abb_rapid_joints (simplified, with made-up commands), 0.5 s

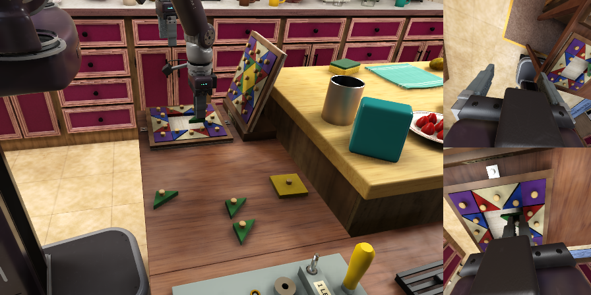R joints -22 37 59 56 -2 28 31, 444 -40 65, 1 -1 -100, -13 -99 1, 12. L joints 14 38 9 105 1 27 -14, 450 283 196, 1 0 -100, 0 -100 0, 94. Torso joints 793. Base. Camera 132 -820 502, 37 74 -55, 91 -42 5
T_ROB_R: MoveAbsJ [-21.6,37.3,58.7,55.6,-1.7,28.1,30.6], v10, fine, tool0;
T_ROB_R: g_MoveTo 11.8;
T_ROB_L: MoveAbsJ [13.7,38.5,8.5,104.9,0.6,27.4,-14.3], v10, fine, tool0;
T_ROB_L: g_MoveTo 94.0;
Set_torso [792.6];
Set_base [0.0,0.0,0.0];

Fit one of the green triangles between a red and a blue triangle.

T_ROB_R: MoveAbsJ [-21.6,42.3,58.2,52.9,-1.8,26.4,30.7], v60, fine, tool0;
T_ROB_R: g_MoveTo 0.2;
Set_base [-0.2,0.0,0.0];
